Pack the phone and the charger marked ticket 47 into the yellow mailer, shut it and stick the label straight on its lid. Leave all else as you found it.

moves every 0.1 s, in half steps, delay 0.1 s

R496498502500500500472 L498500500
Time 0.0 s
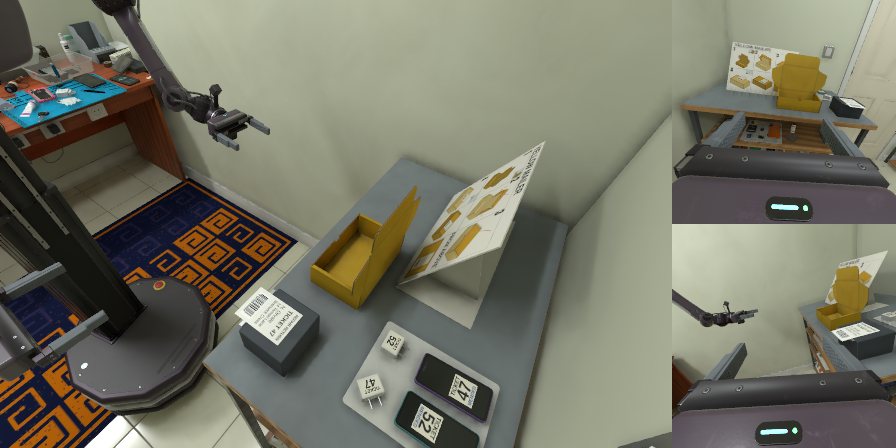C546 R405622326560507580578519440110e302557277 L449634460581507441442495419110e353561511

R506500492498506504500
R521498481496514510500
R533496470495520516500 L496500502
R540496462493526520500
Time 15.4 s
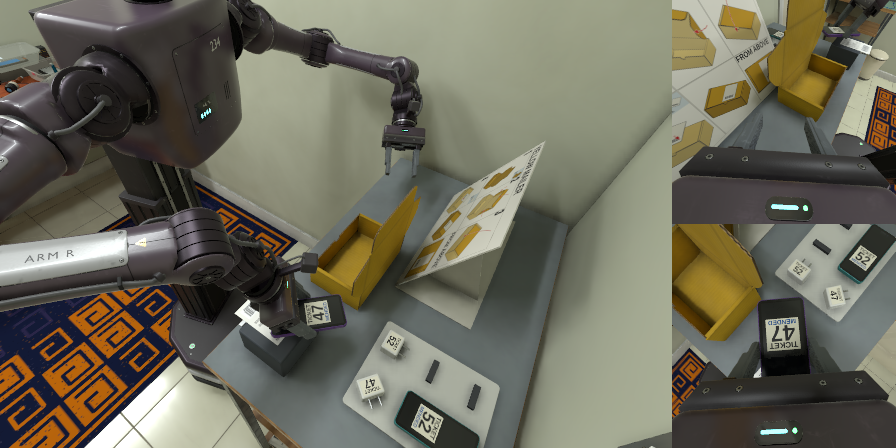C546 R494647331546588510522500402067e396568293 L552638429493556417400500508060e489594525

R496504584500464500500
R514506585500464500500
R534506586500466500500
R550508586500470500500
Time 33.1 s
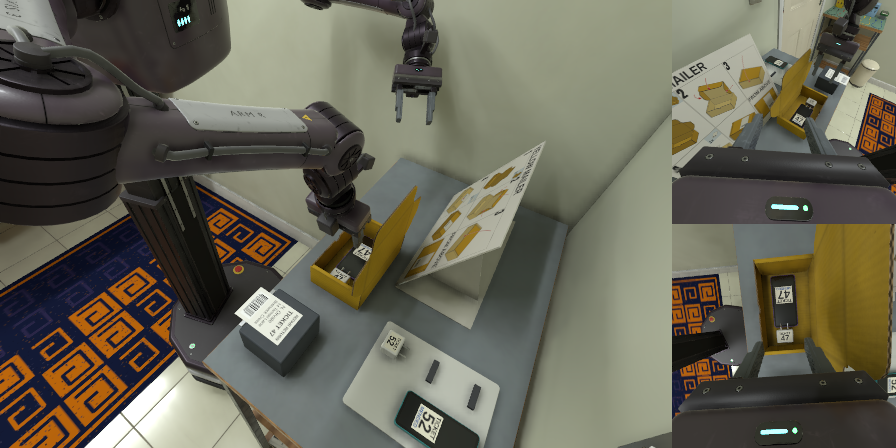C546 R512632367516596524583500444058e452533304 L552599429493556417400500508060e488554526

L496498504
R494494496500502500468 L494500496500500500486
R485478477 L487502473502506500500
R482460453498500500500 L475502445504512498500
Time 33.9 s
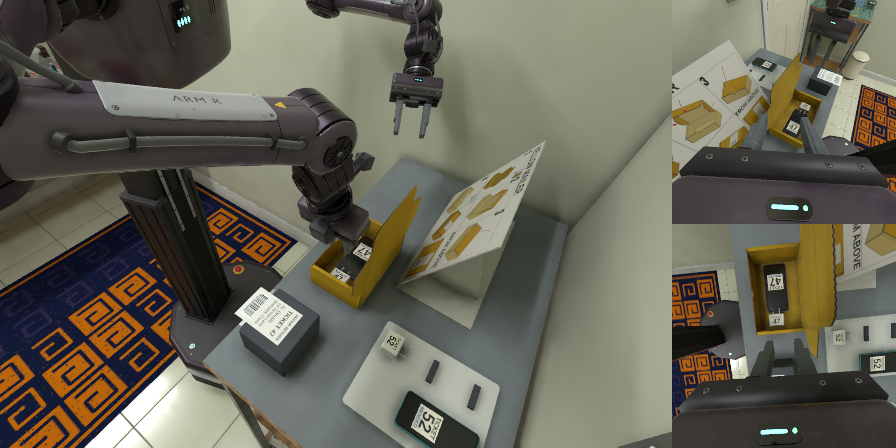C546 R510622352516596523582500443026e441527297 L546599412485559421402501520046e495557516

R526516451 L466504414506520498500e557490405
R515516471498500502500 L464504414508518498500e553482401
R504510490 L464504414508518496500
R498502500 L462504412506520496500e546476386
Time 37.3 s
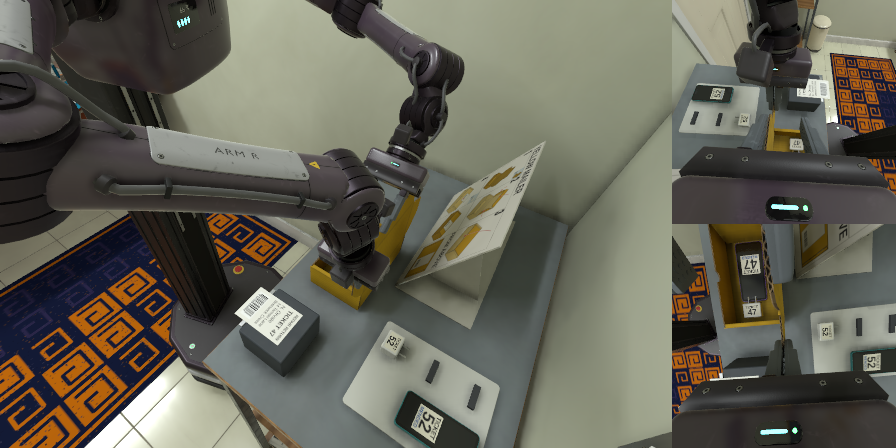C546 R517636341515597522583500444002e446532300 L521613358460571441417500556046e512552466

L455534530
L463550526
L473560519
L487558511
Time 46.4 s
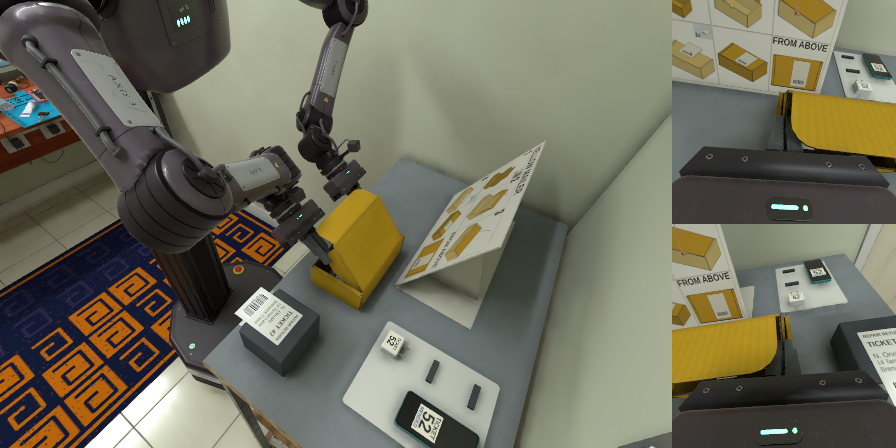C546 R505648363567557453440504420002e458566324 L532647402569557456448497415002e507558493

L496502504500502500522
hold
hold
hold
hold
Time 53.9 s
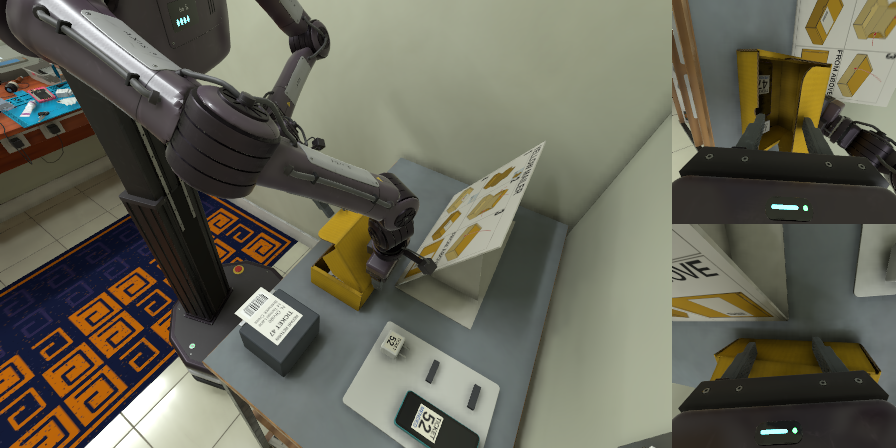C546 R540664368515596523446527420079e472550331 L510639393564564458553424464054e485581500

L492538506
L492546506
L494546504
L500544500
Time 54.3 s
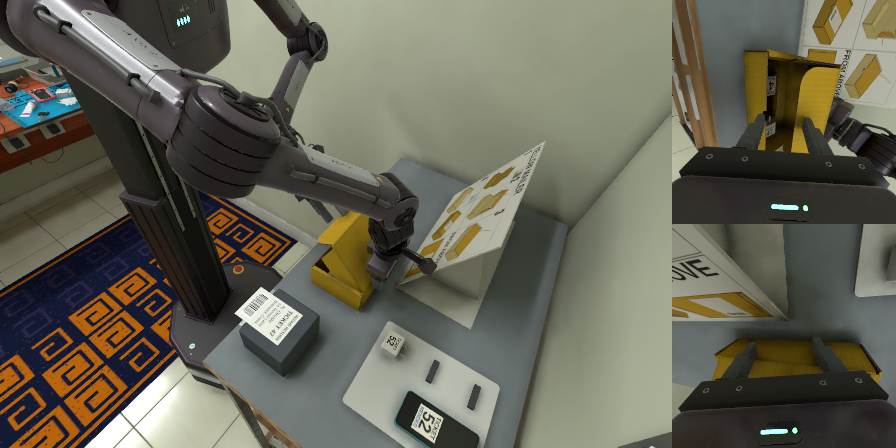C546 R540664368515596523446527420079e472550331 L509645393564564457553423464054e483582499

L502540498e499512474
L500536500e501510476
L496532502
L494532504
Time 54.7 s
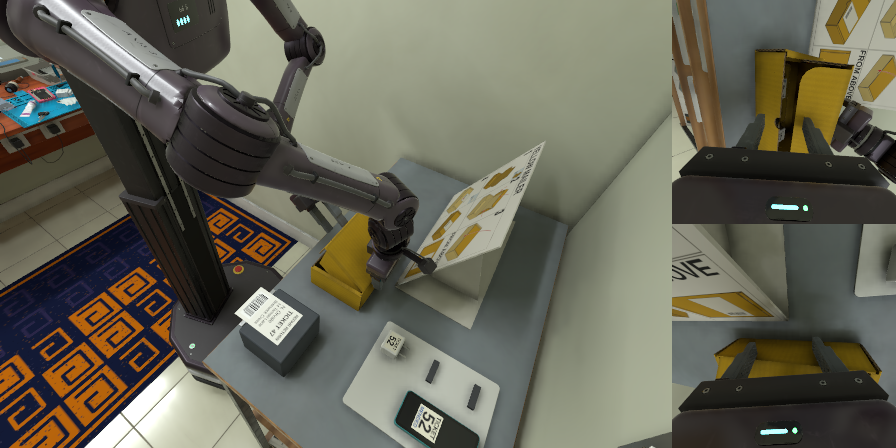C546 R540664368515596523446527420079e472551331 L510654393564564457553423464054e481584497

L492530504
L492528506
L492526506
L494518504
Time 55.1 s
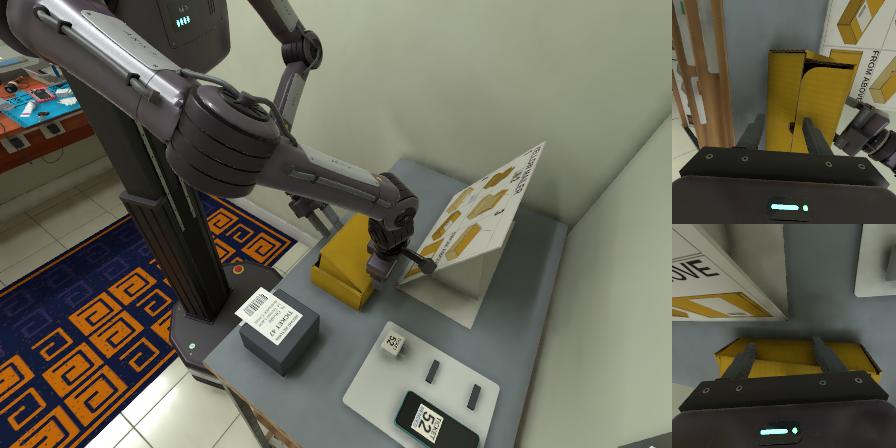C546 R540664368515596523446527420079e472550331 L508660394564564457553423464054e480586496

L496510504
L490504506
L483496513
L481478513
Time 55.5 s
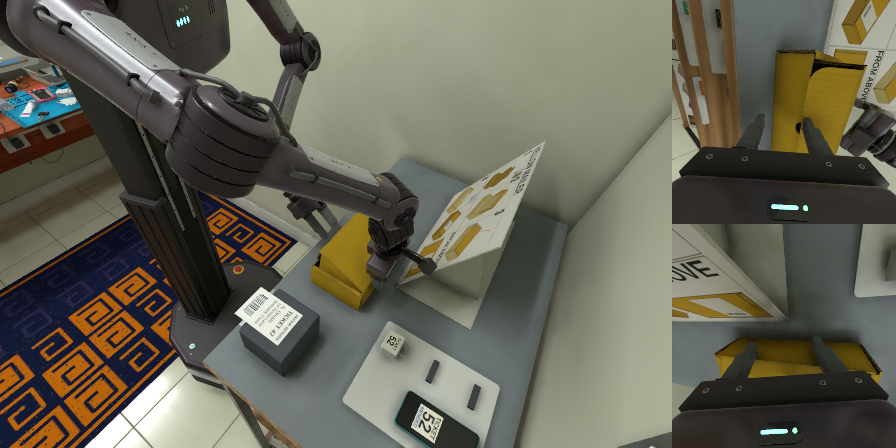C546 R540664368515596523446527420079e472551331 L507662395564564457553423464054e479587496

L485462511
L494448504
L506444498
L533458478
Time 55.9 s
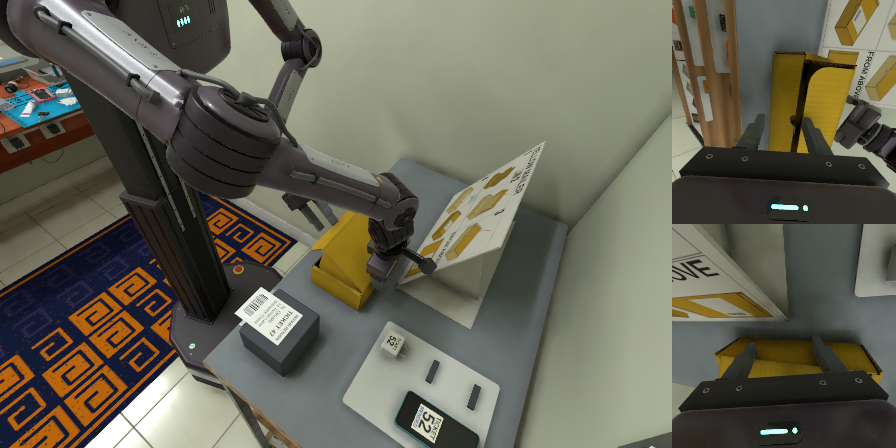C546 R540664368515596523446527420079e472550331 L504654397563565457553424464054e479585499

L552480465e523494473
L545494472
L525502485
L510504496
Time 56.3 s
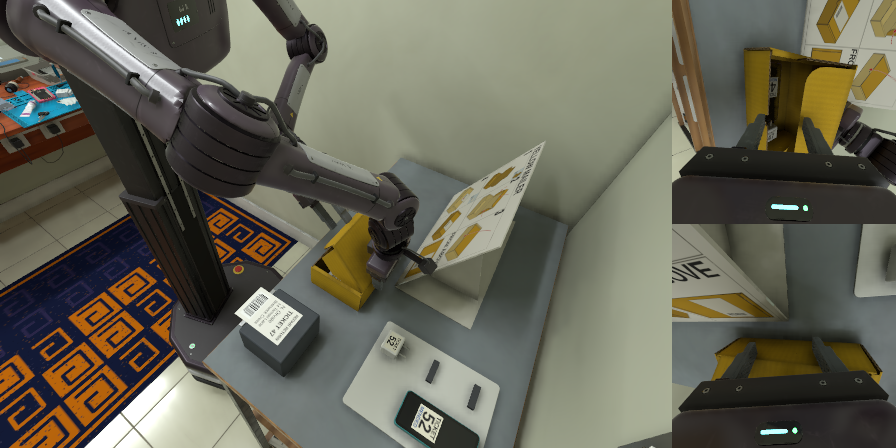C546 R540664368516596523446527420079e472550331 L513649391563564457553424464054e483583497

L502502500
hold
hold
L490494508
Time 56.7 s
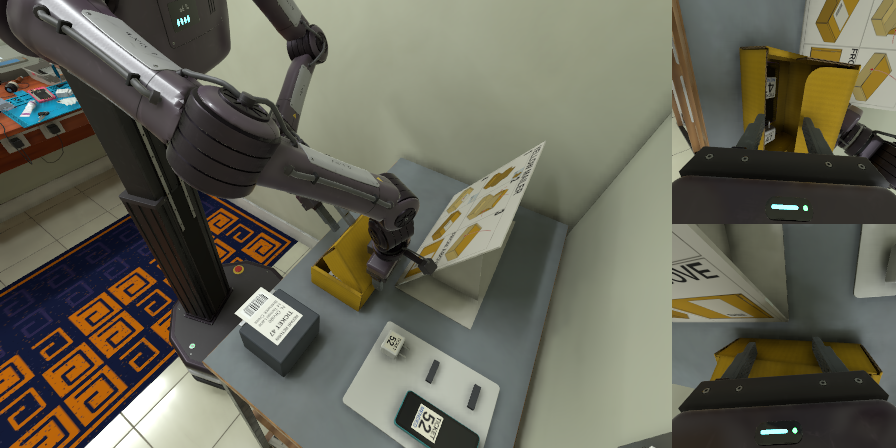C546 R540664368516596522446527420079e472550331 L514649390563564457553424464054e483583497

R494498504 L481486515498502500500
R498494502 L479482515
R500484500500500500460 L481482513
R502466498500500500460 L486490509
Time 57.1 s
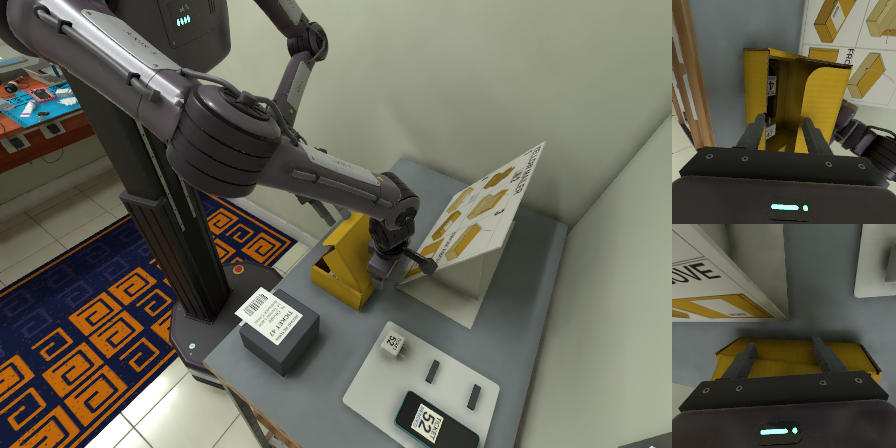C546 R540663368515596523446527420079e472550331 L511645392563564456553423464054e483582499

R500452498500500500460
R492442506 L496502502
R487436517500502500460
R475436529500502500460
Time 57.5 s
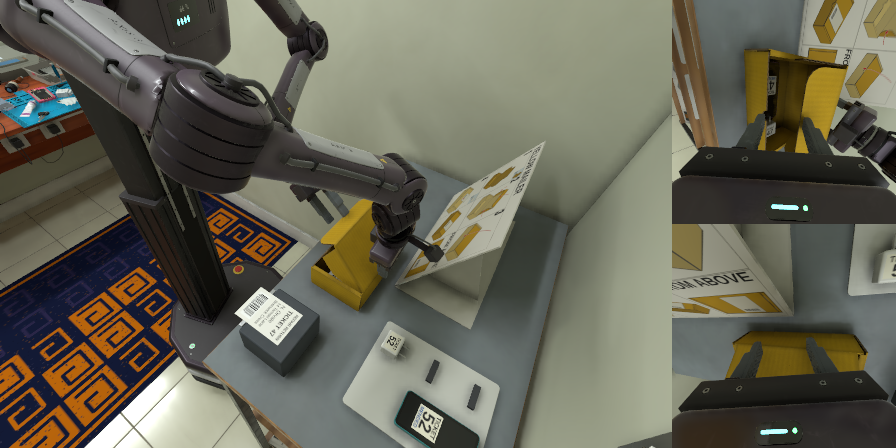C546 R540652368516596523446528420056e471545326 L510645393563564456553423464054e483582500

R466442540500500500472e497474484
R464450544e500476490
R466460540500502502500
R471484529
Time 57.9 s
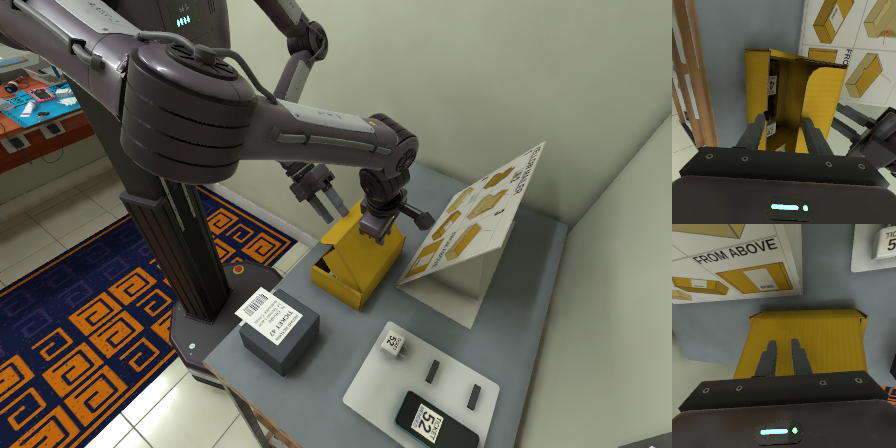C546 R534639376516596523446528421020e470538321 L510645393563564456553423464054e483582500

R477508521
R485514513 L498504502
R490508508 L496510502
R488508509 L496516502
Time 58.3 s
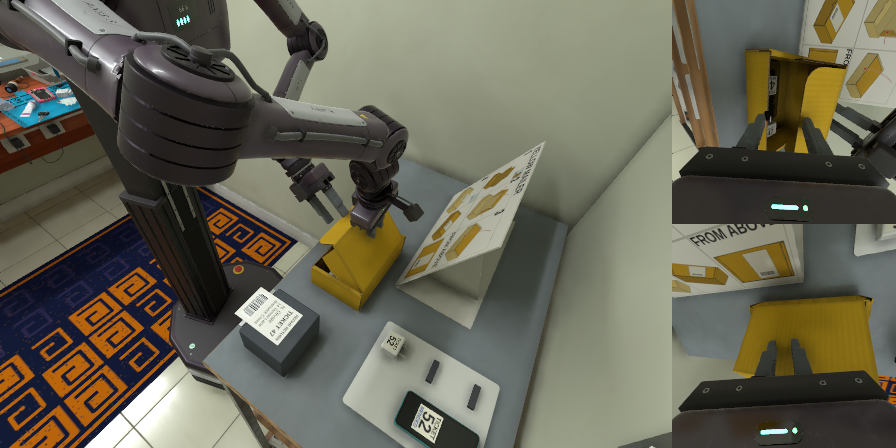C546 R530640379516596523445528421020e469538320 L510645393563564456553423464054e483582500

R488510509 L496522502
R488512509 L498524500
R488512509 L500526500
R490512508 L502524498
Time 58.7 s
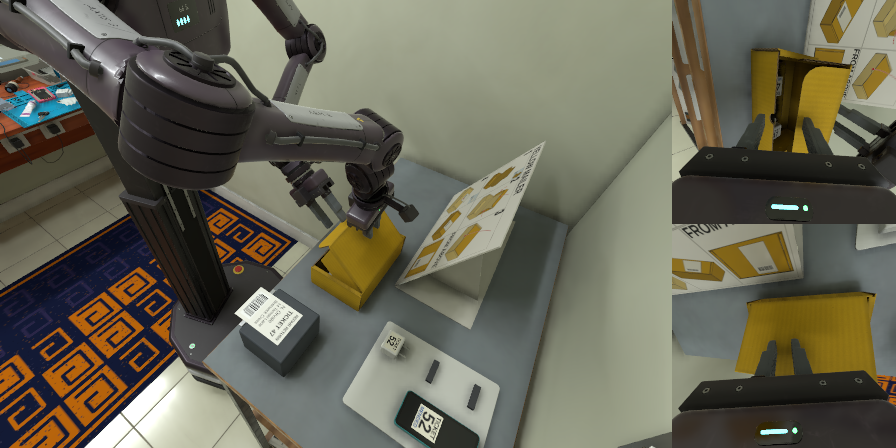C546 R528641381516596523445528421020e469539320 L509650393563564456553423464054e482583499

R490510506 L504520498
R492508506 L504514498
R492508506 L502510500
R494508506 L502506500
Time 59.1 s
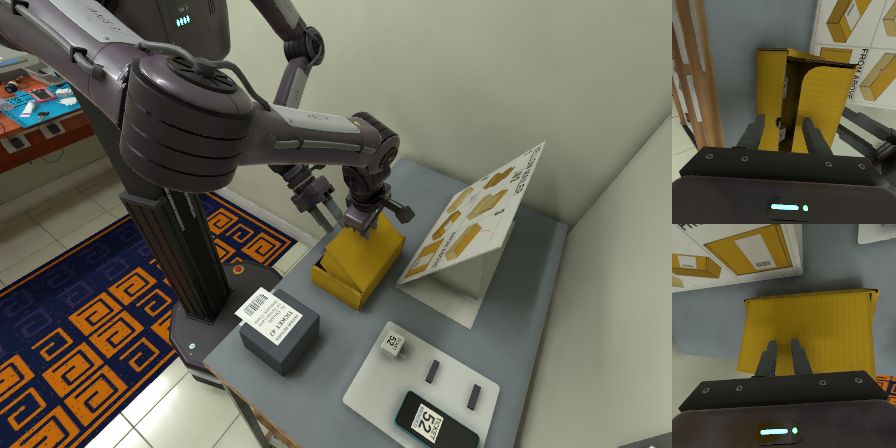C546 R527643381516596523445528421020e469540321 L510654392563564456553423464053e481584498

L502504500
R496504504
hold
hold
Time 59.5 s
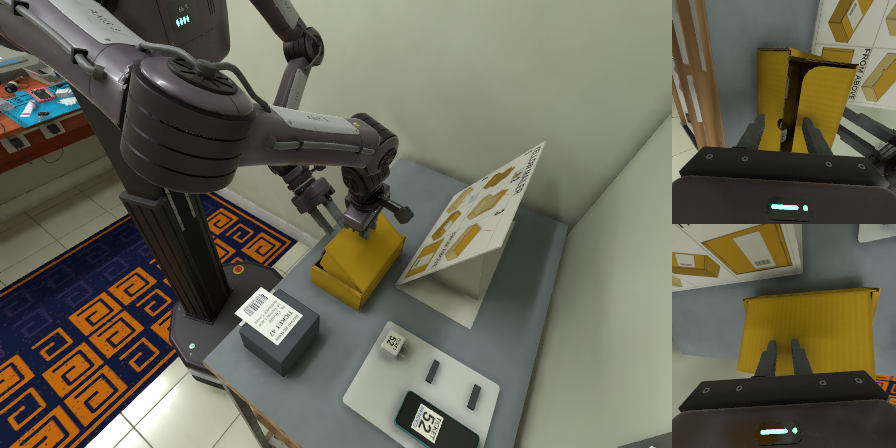C546 R527643382516596523445528421020e469540321 L510655392563564456553423464053e481584497

R494506504 L502500500
R492508506 L502504500
R492512506 L502508500
R490516508 L502510500
R490518508 L500510500
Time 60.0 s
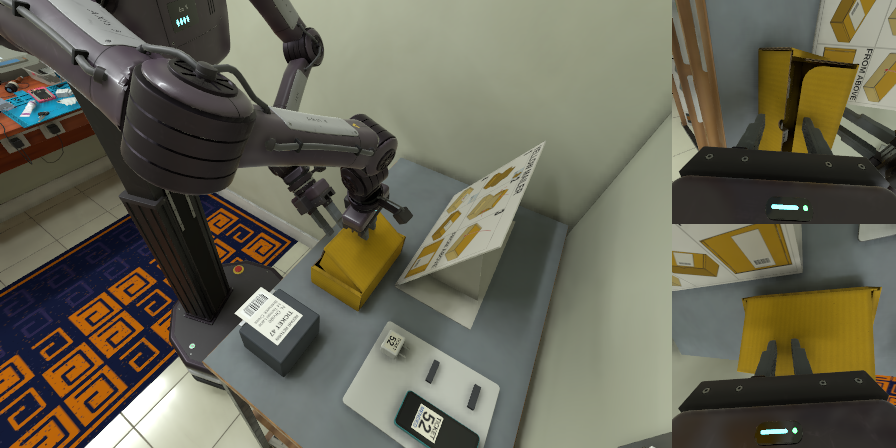C546 R526644382516596523445528421020e469541321 L510656392563564456553424464053e481585497

R490518508 L498510502
R490520508 L498510502
R490520508500500500500 L498510502
R492518506 L498508502
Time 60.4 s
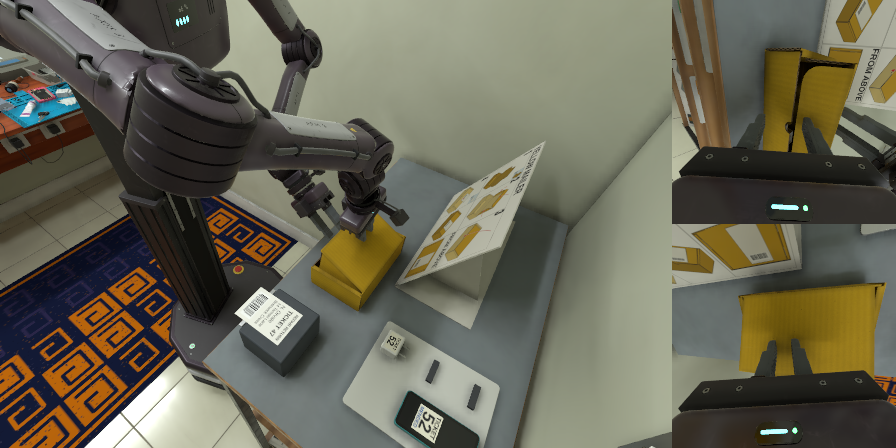C546 R525647383516596523445528421020e469542322 L510659393563565457553424463053e480586497

R494516506 L498506502
R494512504
hold
hold
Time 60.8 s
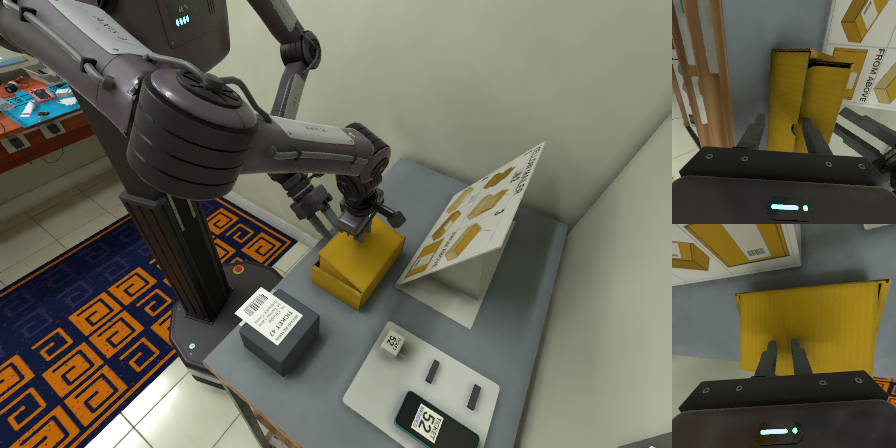C546 R525648383516596522445528421020e469543322 L509661393563565457553424463053e479586496

R496508504 L488490509
R496510504 L479482515e508496498
R494514504 L479472515
R494516504 L483464513
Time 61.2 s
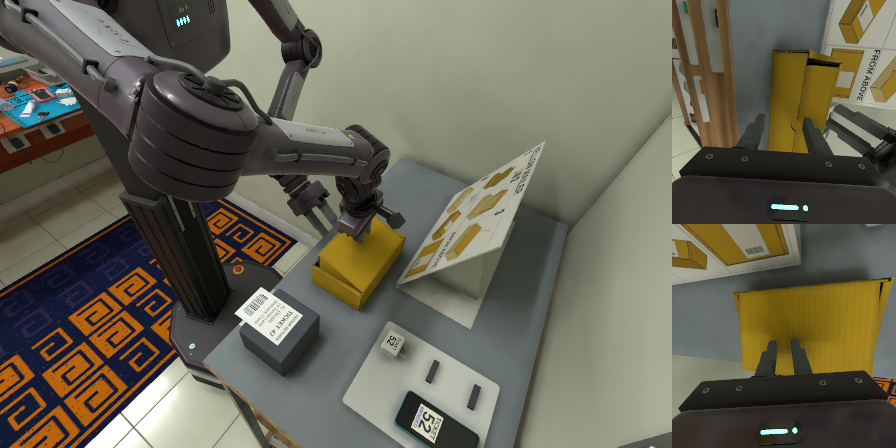C546 R524649383516596523445528421020e469544322 L507658395563564456553423464054e479585497

R494520504 L485462511
R496520504 L486462509
R496520504 L490466508
R496522504 L492472506
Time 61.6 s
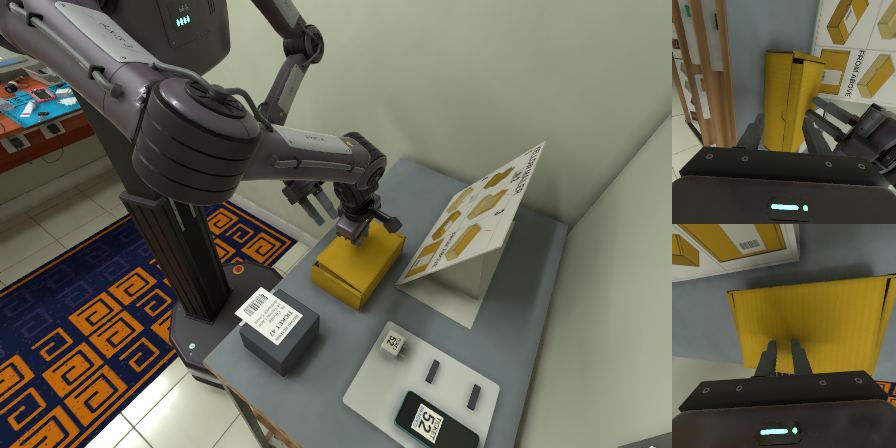C546 R524653384516596523445528421020e469546323 L504650397563564456553423464054e481583500

R496520504 L494484504
R498518502
R498516502
R498514502
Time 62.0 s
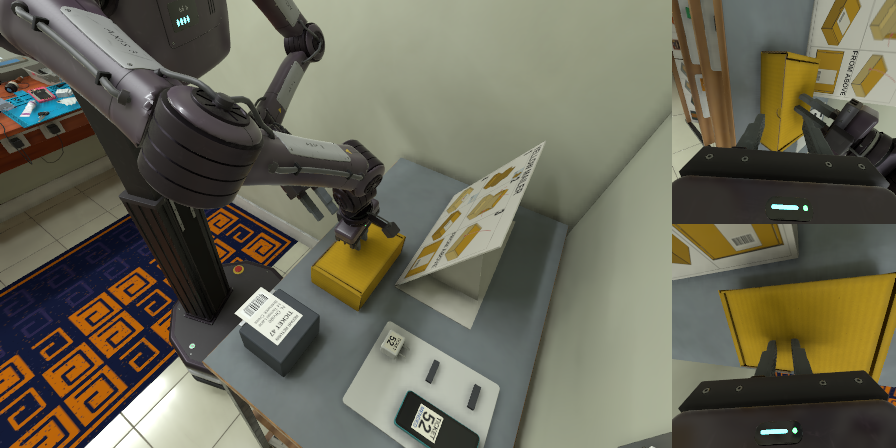C546 R523657384516596523445528421020e469548324 L504647397563564456553423464054e481583501

hold
hold
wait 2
L498500502
L500500500
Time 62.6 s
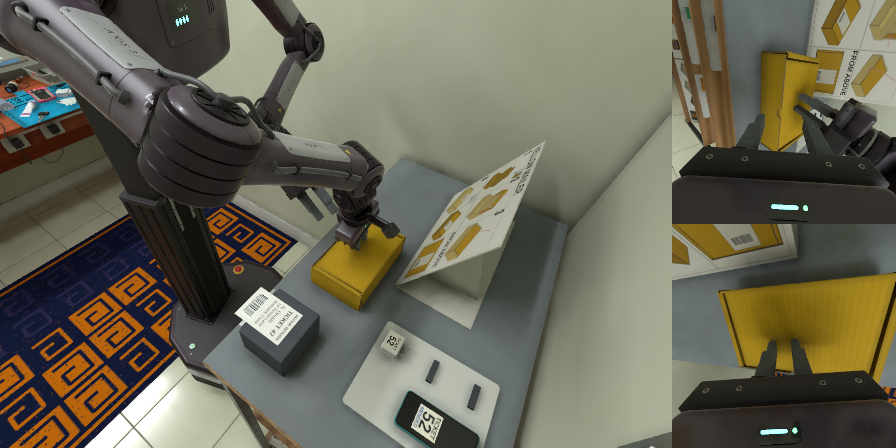C546 R523657384516596522445527421020e469548325 L503647397563564456553423464054e481583501

hold
L500500502
hold
hold
R494484496 L502498500502510494472
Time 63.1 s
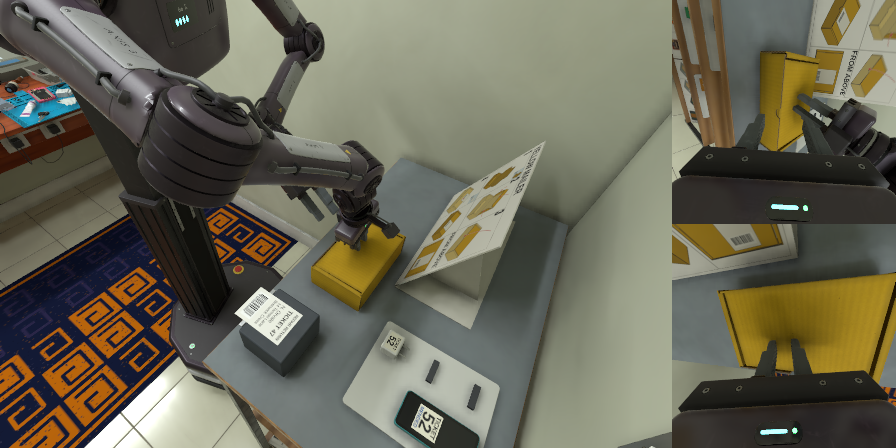C546 R523657384516596522445527421020e469548325 L504647397563564456553423464054e481583501

R486460491502504498522e486474469 L508496498503520488500
R467456484506512490500 L512494497505526484500
R447468479507520482500 L512494495507528482500
R437478477509526480500 L512494493507530480500
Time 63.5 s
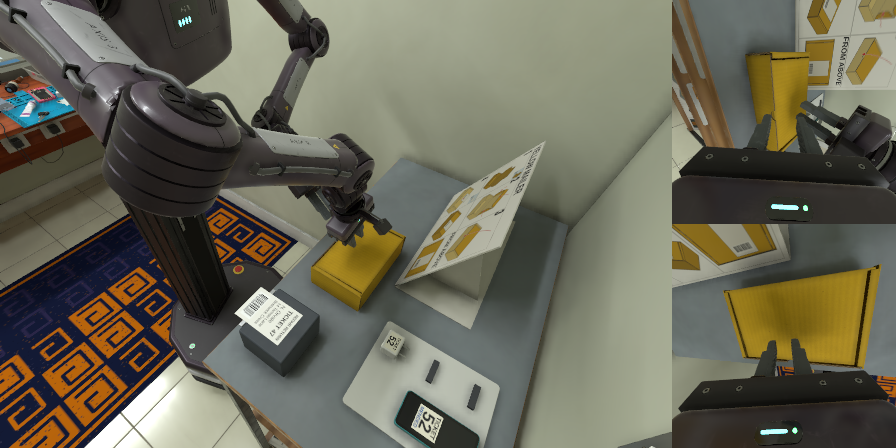C546 R519650381522595524442532425020e465544318 L507646396562560449539420454029e483580503

R435484477511528477500 L514494493505532480500
R437490477511526477500 L516496497505532480500e530474499
R439492477511526477500 L516498497505530480500
R441492477511528477500 L516496497505530480500
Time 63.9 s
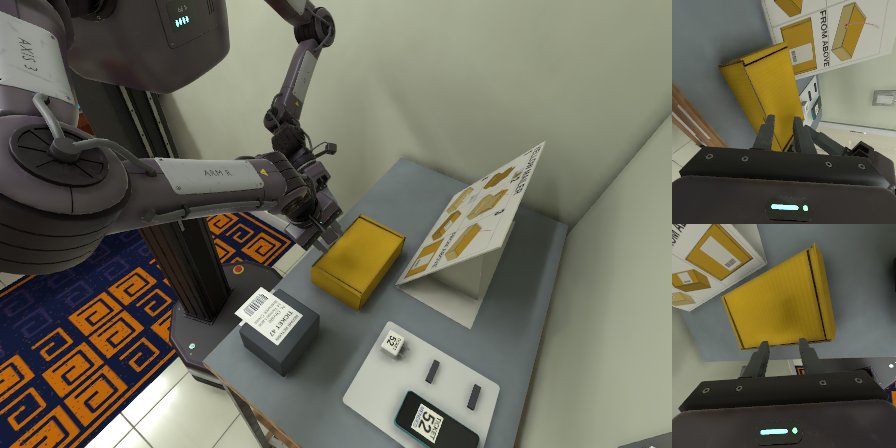C546 R505646375542587524435548441042e446545303 L510645394557553438514419444026e488575506

R439494477511528477500 L514496497507530480500
R437494475511526475500 L514496495507532480500
R439496473511526475500e417516486 L514498495507532482500
R441498473511526475500e426522496 L514498497505530482500
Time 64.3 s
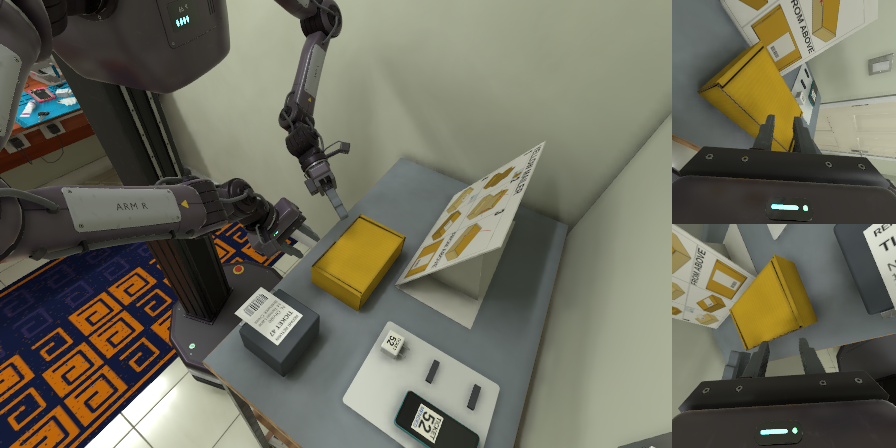C546 R491644369561577520434563460042e427547296 L514644393549548428488421439026e492570507

R441500473511526475500e434526503 L514498495505530480500
R443500473511528475500 L516500497507532480500
R445502473509528476500 L514500497507532482500
R447504473509526476500e463532516 L514500497505530480500
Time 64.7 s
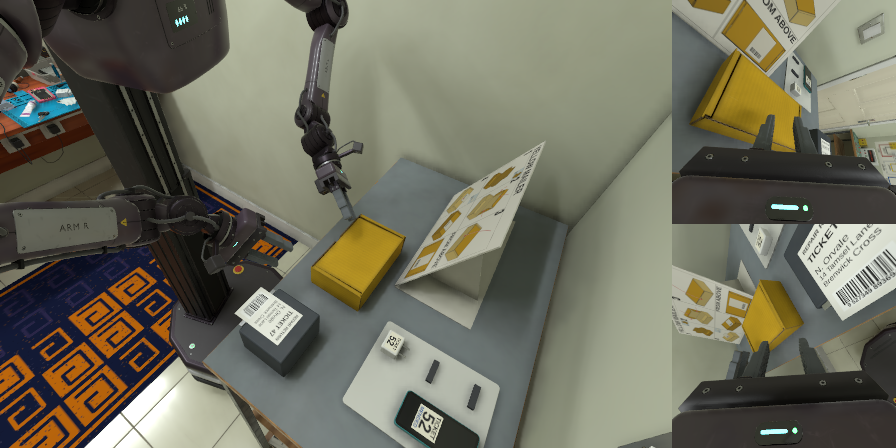C546 R479644362576564512439576479042e413553297 L518643391538546420462428441026e496564508

R446508471511526475500e463534518 L514498497505530480500
R448510468511528475500e465536522 L512500497507532480500
R452510468509528476500e461538526 L514500497507530480500
R452512468509526476500e457536528 L514502497507530482500
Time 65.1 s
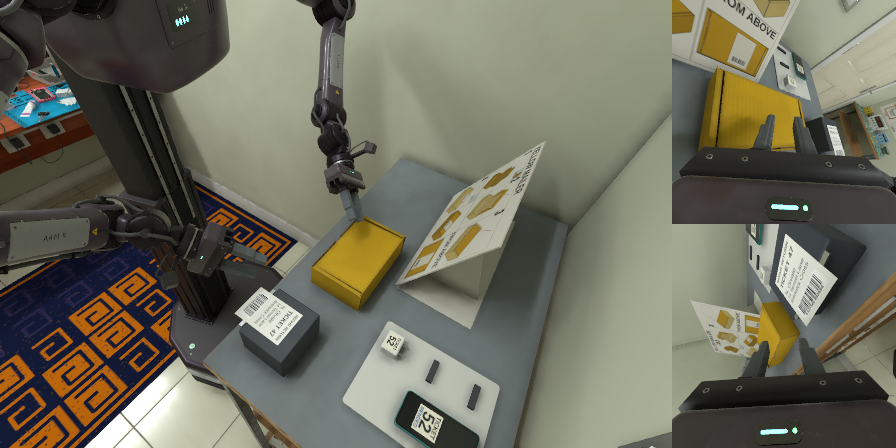C546 R468645354587549499451587497042e405562301 L521643390526544414439439450026e500560506

R454514468511526475500e453532530 L512502497507532482500
R456514470511526477500e442526535 L514500497505532480500
R459512472509524482500e430518537 L514502499505530480500
R467510478505520486500e439510531 L512502499507530482500
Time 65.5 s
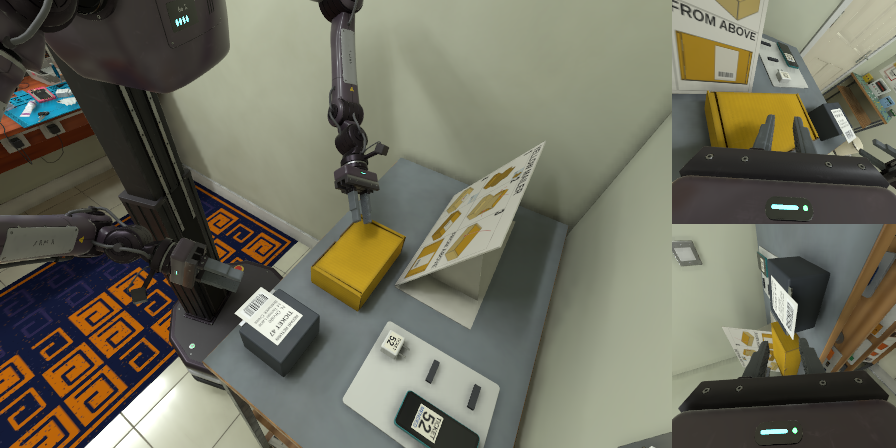C546 R458648347593534485467594513042e393571310 L525643389512546412420451464026e504555503

R475508483504514490500e459504522 L512502499507530482500
R488504493e482498509 L516502499507530480500e518492461
R496502500 L514504499507530480500e516496459
L514504501507530480500
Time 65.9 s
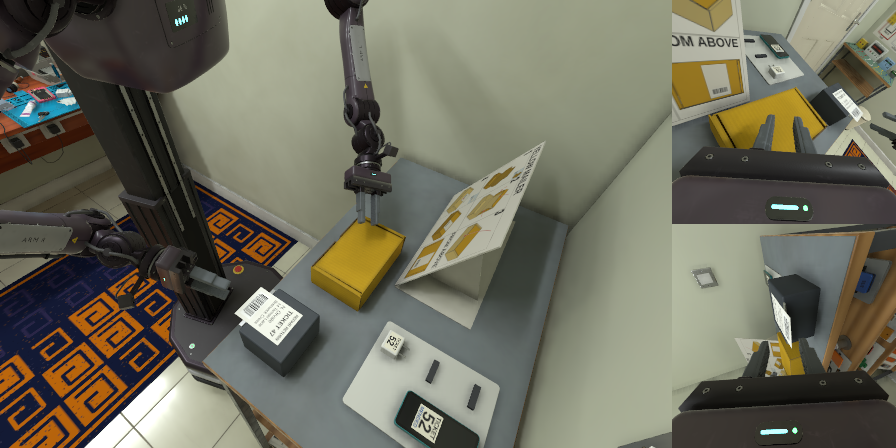C546 R454649343593529478475595518042e382573316 L528643388499550413408466482026e508551498

L514504501507532480500
L514502501507532480500e514496453
L512502501505530480500e512502453
L512504501505530482500e513496445
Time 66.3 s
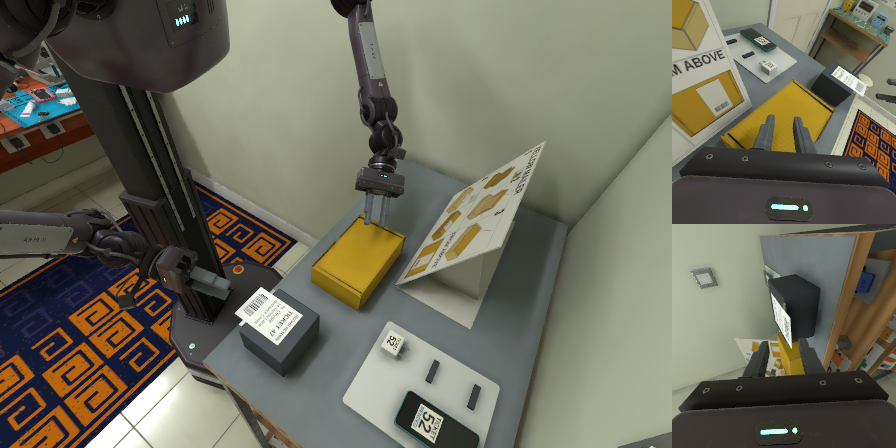C546 R454649343593529478474595518042e382572316 L531644387487555418402481504026e511548493

L514504501507530482500e513496443
L514502501507530480500e509500447
L512504503507526482500e508500450
L510502504505520486500e506502452
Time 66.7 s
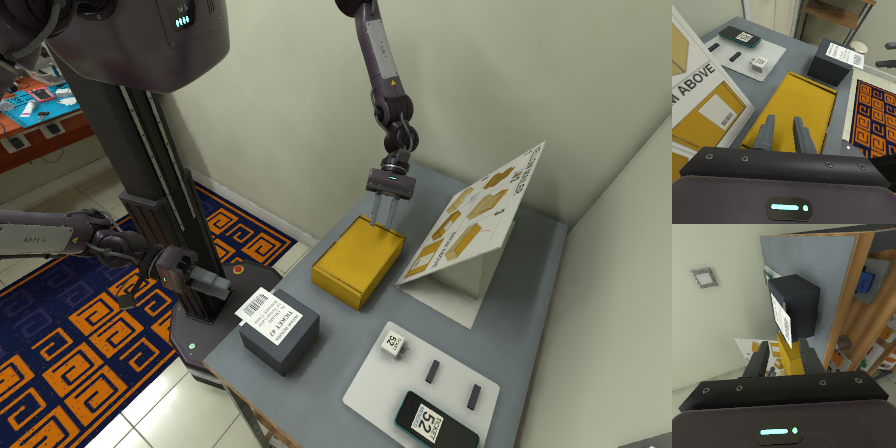C546 R454649343593529478474595518042e382573316 L535645387477561424403495525026e513546486

L506502504504514490500e502506460
hold
L498500504500502500500
hold
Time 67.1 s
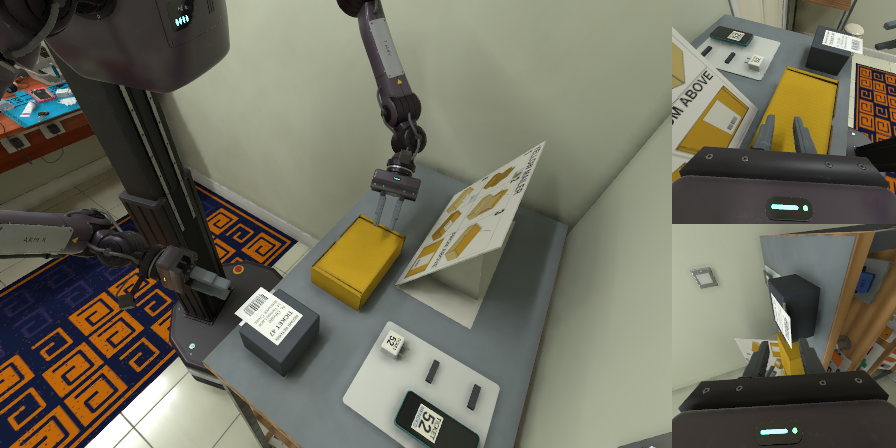C546 R454649343593529478474595518042e382572316 L536645387474564428406500534026e514545482

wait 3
L496500504
R498502502
L496502506
hold
L496500504
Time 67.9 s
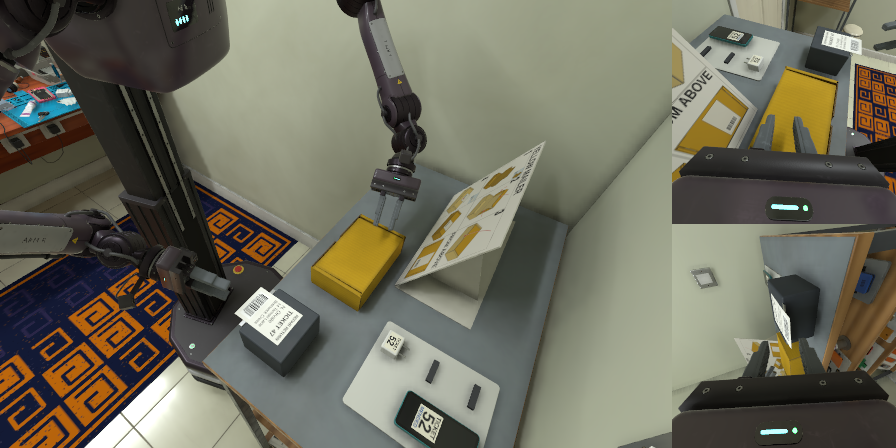C546 R454649343593529478474595518042e382573316 L536645387474564428406500534026e514545482

hold
R494500504
R482500503500498500500
R480500503
hold
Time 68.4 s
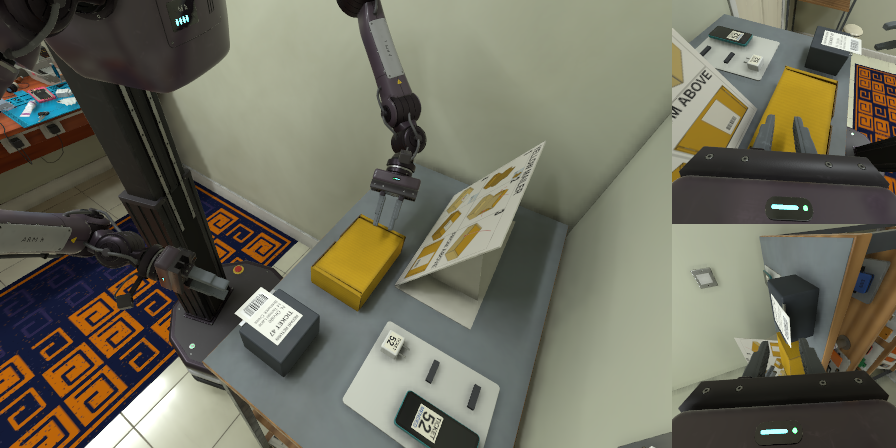C546 R452649343593529478474595518042e382572316 L536645387474564428406500534026e514545482

R496502504
hold
hold
R516506499e500496496
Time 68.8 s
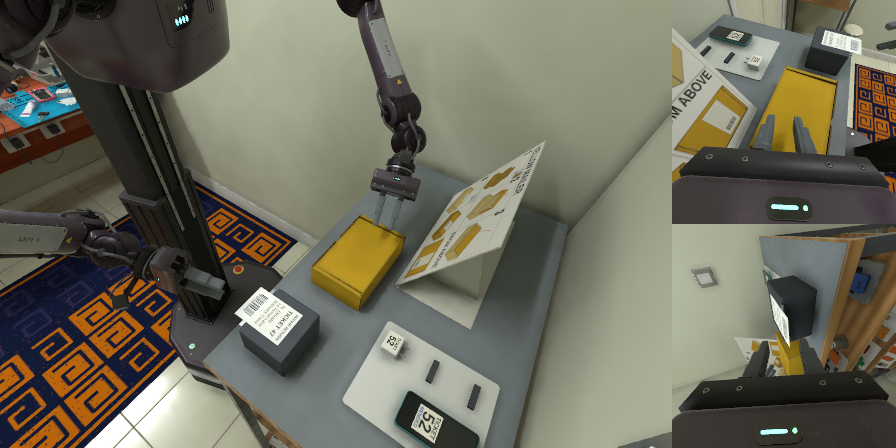C546 R451649343593529479474595517042e381572316 L536645387474564428406500534026e514545482

R534512494e498498498
R538512494e500500498
R534510494e502500498
R528510497e502500500
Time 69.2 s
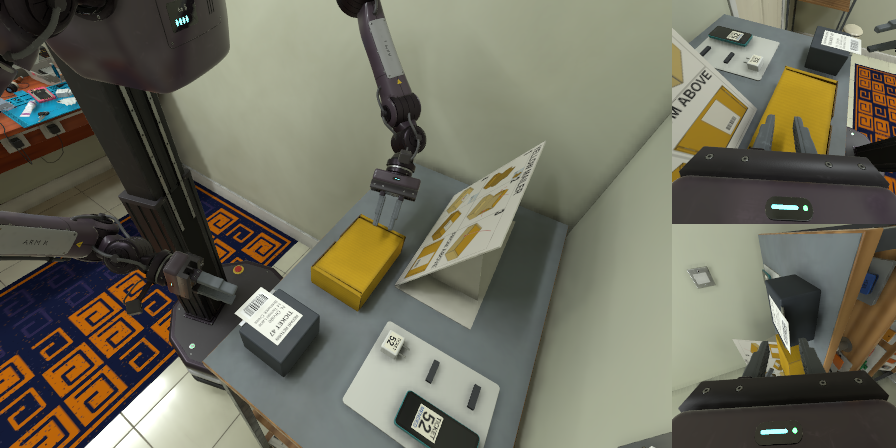C546 R458651342593529478474595517042e380572317 L536645387474564428406500534026e514545482

R522508497e504502500
R512504499
R504502502
hold
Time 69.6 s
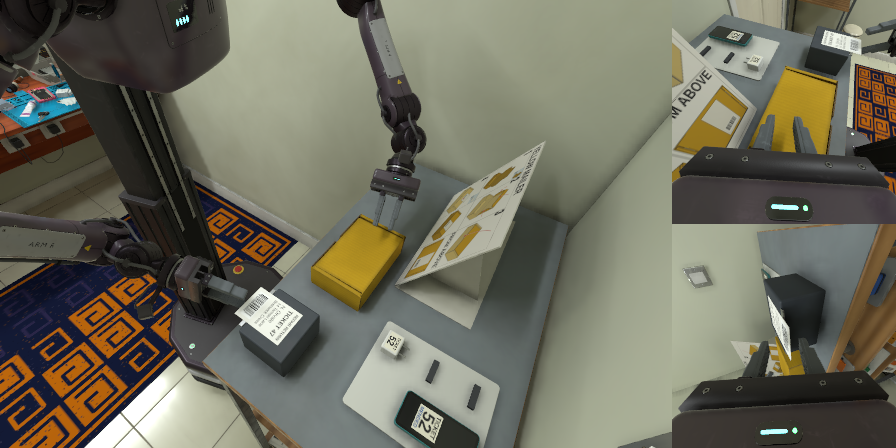C546 R462653340593529479474595517042e379573318 L536645387474564428406500534026e514545482

R498500502500500498460
R498500504500500498460
R498502504500500500460
hold
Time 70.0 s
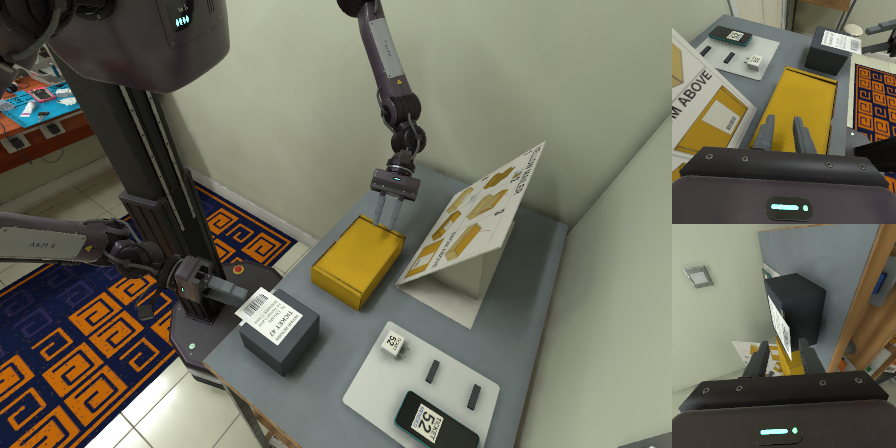C546 R462653340593529479475595518042e380573318 L536645387474564428406500534026e514545482

R498500502500500500460
hold
hold
hold
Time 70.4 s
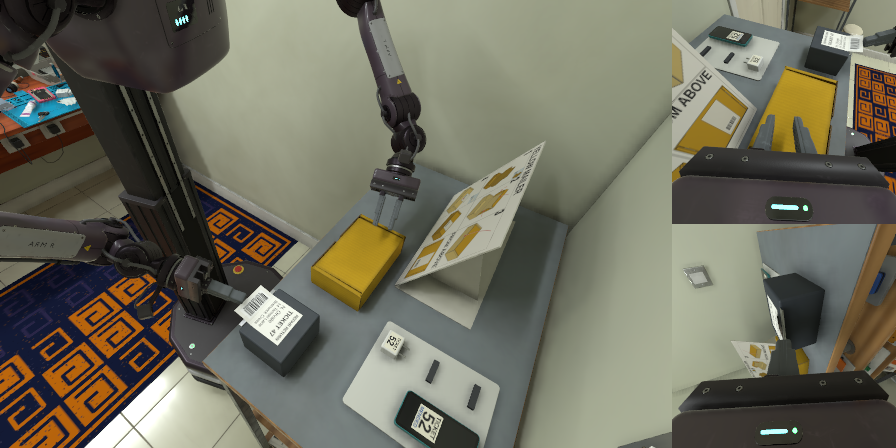C546 R462653341593529479475595518000e379573318 L536645387474564428406500534026e514545482

hold
hold
R498478504e497484486
R496454506e487468479
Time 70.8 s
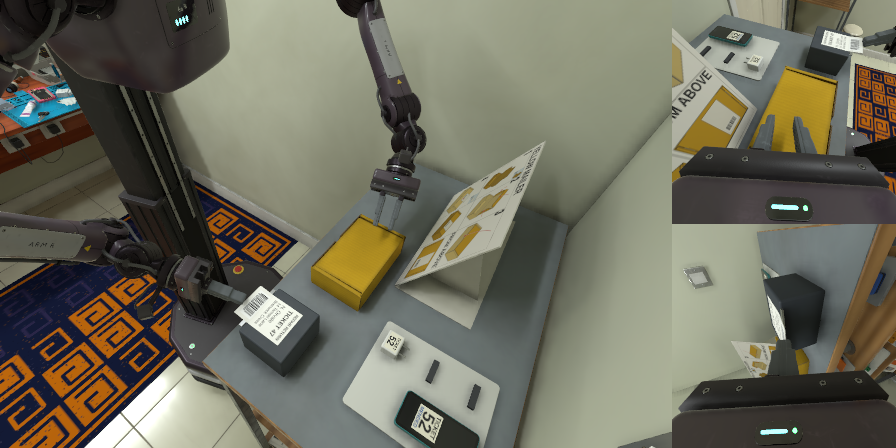C546 R462652340593529479474595518000e379573318 L536645387474564428406500534026e514545482

R496444508e481460477
R502438510e489458473
R527442513502498504500e508466468
R555450515504500508500
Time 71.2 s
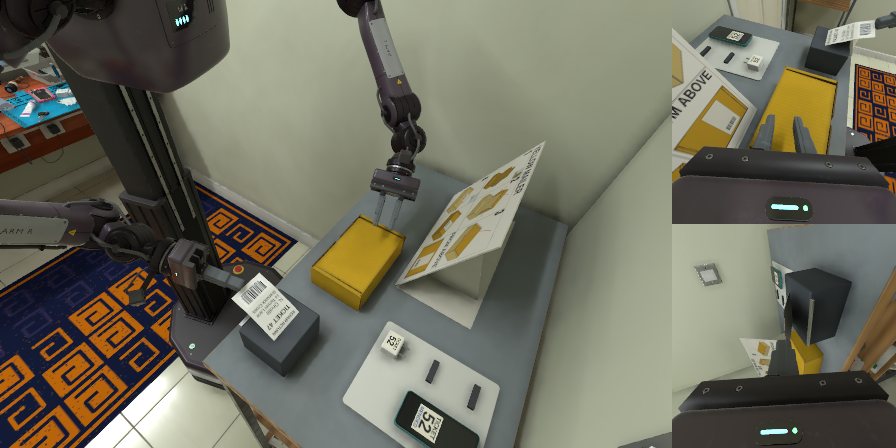C546 R463639341593530479474595518000e375566315 L536645387474564428406500534026e514545482

R577460516506500510500
R587470522506500510500
R588478530506500510500
R582482540506500510500
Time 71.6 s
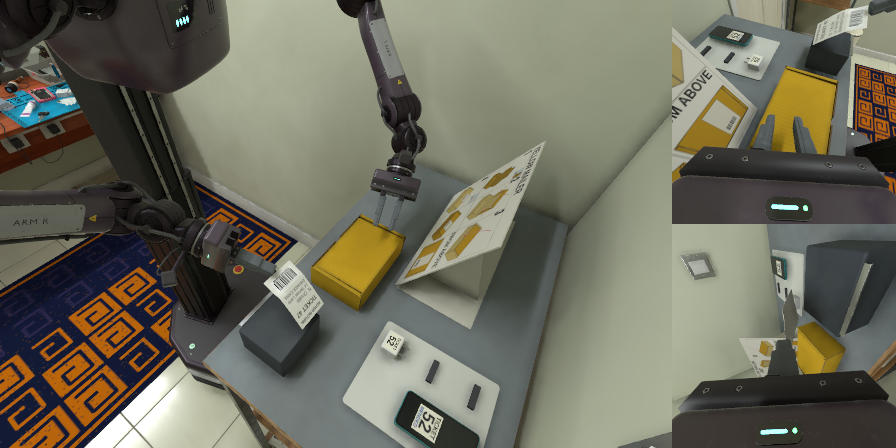C546 R481631345590538480467592523000e380564311 L536645387474564428406500534026e514545482

R579488550507500512500
R575496560509500512500
R571500567509500512500
R568506573506500510500
